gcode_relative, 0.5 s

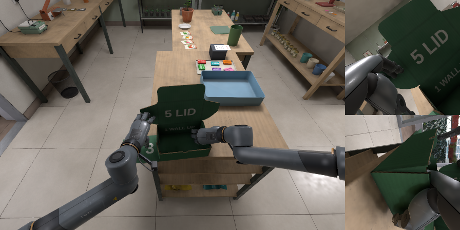R 548 -138 805, 65 1 -76, -10 99 -7, 24, tips 16 26 123, 25 66 125, 6 67 125, -14 67 121. L 506 98 907, 56 -9 -82, -81 13 -57, 96, tips 17 13 122, 29 -105 124, 6 -107 125, -18 -106 122. Base. Head 0 49. Camera 125 2 1438, 66 0 -75, 0 -100 0

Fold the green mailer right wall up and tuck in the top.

T1 G91 G1 X0.0 Y0.0 Z0.0 A0.0 B0.0 C0.0 S23.4
T1 M100 (thumb) 0.8 0.8 0.8
T2 G91 G1 X3.8 Y1.3 Z-1.6 A-0.1 B-1.3 C1.9 S96.0
T2 M100 (ring) -0.4 -1.2 -0.8
